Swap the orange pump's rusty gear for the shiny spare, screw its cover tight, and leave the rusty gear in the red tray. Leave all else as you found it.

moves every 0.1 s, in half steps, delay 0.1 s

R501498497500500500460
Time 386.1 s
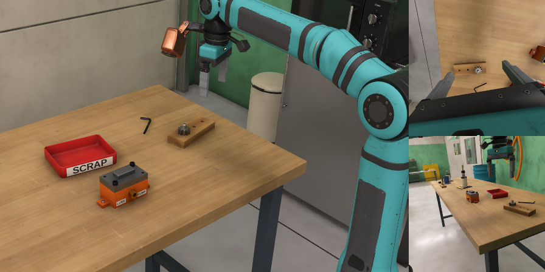C529 R516668612500600500457500410110

R489500485500492500460
R470502465500482500460
R442506435500464500460
R414508408500448500460
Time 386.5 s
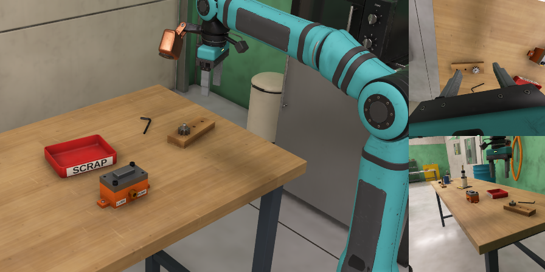C529 R514669609500600500462500407060

R395510386501436502469
R383512375501430502500
R382514372501428502500
R381516370498426501500
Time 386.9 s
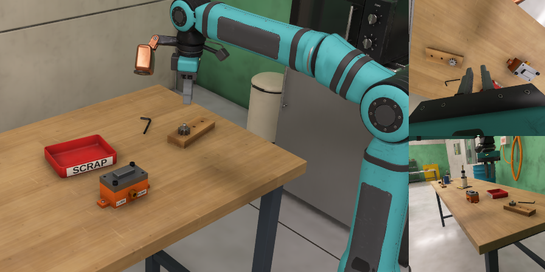C529 R497671593500600501496501400018

R381522370498426501500
R380528372498426501500
R389540382498430501500
R405552398498438501500
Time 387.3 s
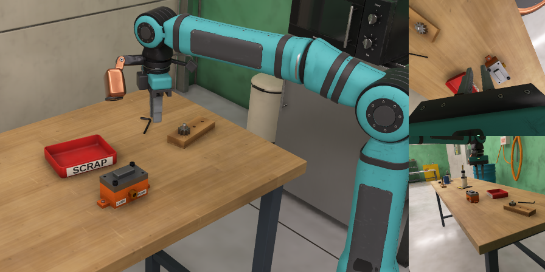C529 R478675572500600501536500407018

R432556425498450501500
R460554452499466503500
R482544476499480503500
R495534491
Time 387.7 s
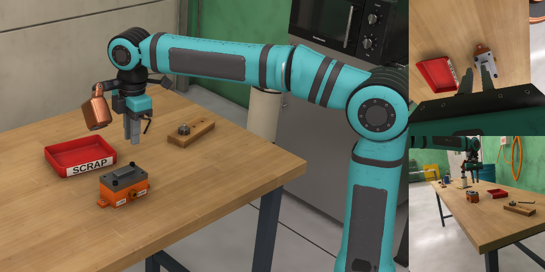C529 R467684561500600500559500420018

R499520498
R500510500
hold
hold
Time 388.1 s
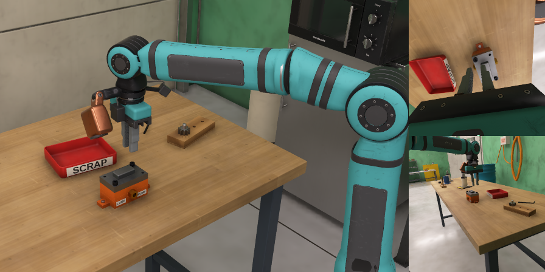C529 R466687560500600500561500421018

hold
hold
hold
R504496499
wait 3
R502500499
R506516505
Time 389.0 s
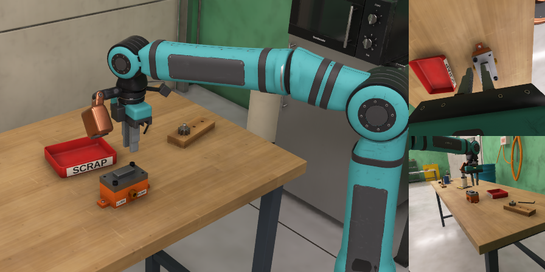C529 R467687560500600500561500421018

R509534510500498500500
R509548510
R506548506
R505542503
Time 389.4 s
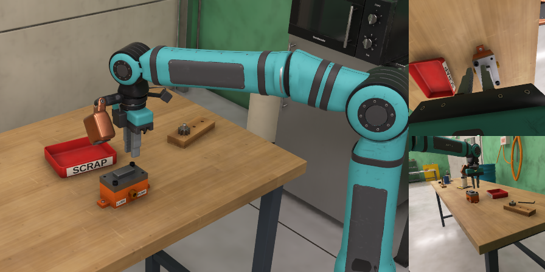C529 R468693561500600500562500421018

R503530501
R502520499
R502512499
R502506499
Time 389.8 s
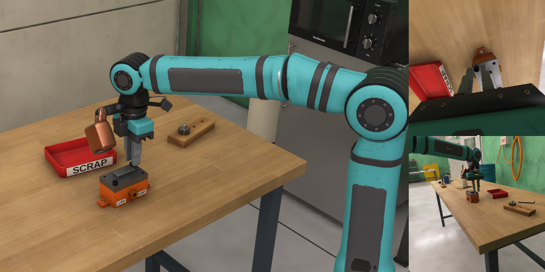C529 R468698562500600500562500422018

hold
hold
hold
hold
R502498499500454500481
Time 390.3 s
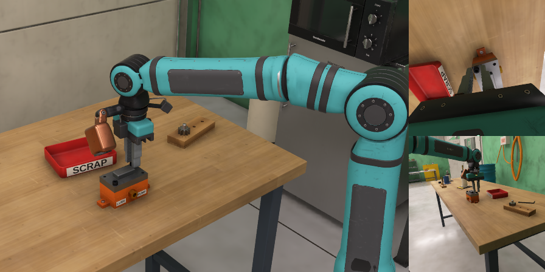C529 R468699562500600500562500422018

R500498500500408500500
R502498499500370500500
R501500497500356500500
R501500497500352500500
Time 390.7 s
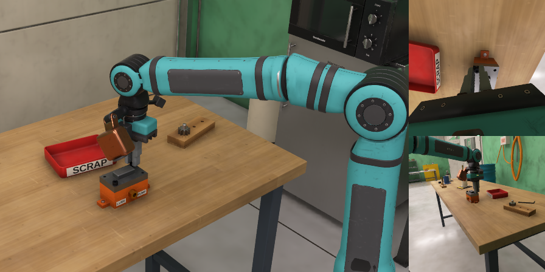C529 R468699562500600500591500458011

R501500497500352500500
R501500497499382498500
R504500499499428498500
hold
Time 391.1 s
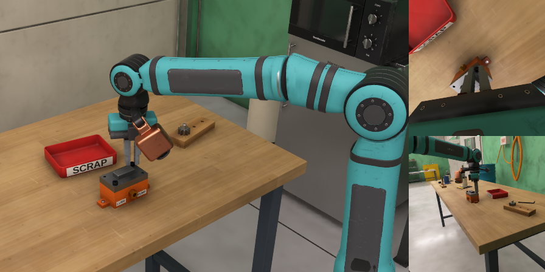C529 R467699562499600500595501532010

hold
hold
hold
R502498499500500500500
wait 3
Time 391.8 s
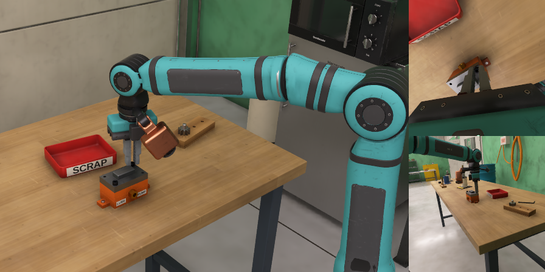C529 R467699562500600500592500540010

R504500499500532500510
R504500499500564500503
R504502499500590500500
R502504499500592500500
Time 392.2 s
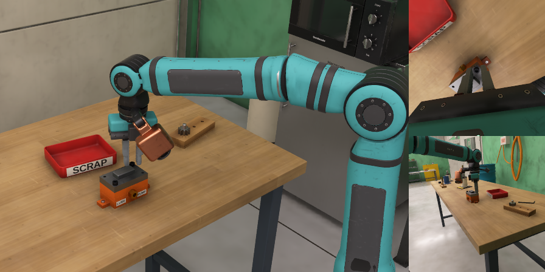C529 R468699562500600500598500521014

R510504505500568500500
R515502508
R515500489500516500500
R510498465
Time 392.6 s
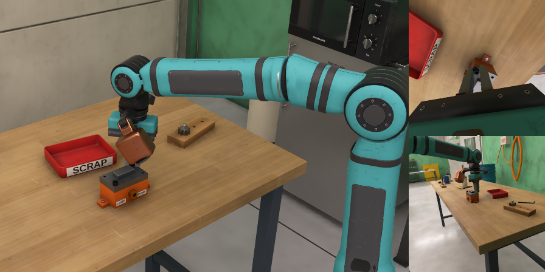C529 R468700562499600500599501486015

R498498461
R488498474499498496507
R491498518
R496498554499498496510
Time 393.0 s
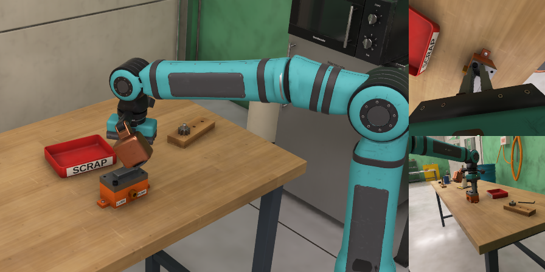C529 R467700558499600500599501484013

R509500556500500500500
R520498529500500500490
R520496477
R511496442
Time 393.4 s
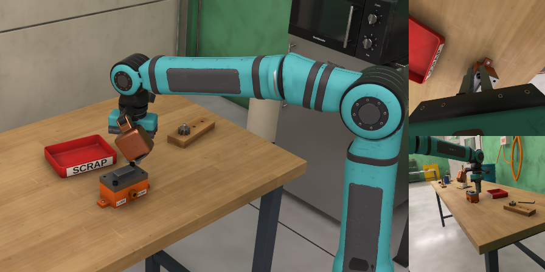C529 R468700565500600500599500484014

R494496441
R487498464
R490498514
R494498554
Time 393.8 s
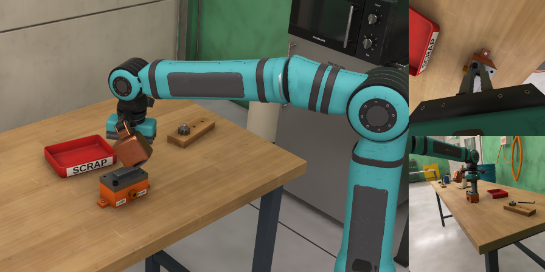C529 R467700558500600500599500484014

R509498554
R517498533
R515500483
R509498443
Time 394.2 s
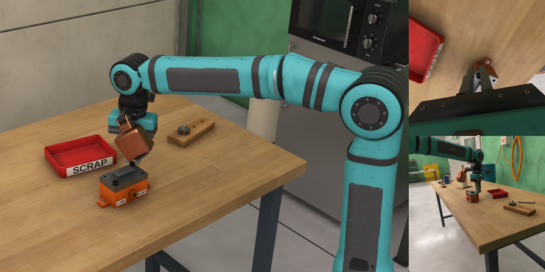C529 R468700565501600499599499484014

R495496443
R487496464
R490496516
R494498554
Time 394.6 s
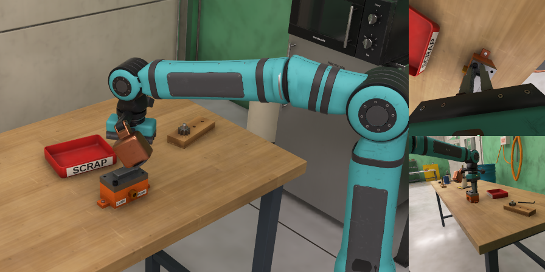C529 R467700558500600500599500484014

R509498556
R517498533
R515500483
R509498443
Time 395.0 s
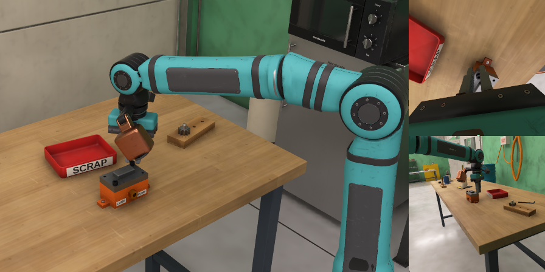C529 R468700565501600499599499485014

R495496443
R487496464
R490496516
R494496554
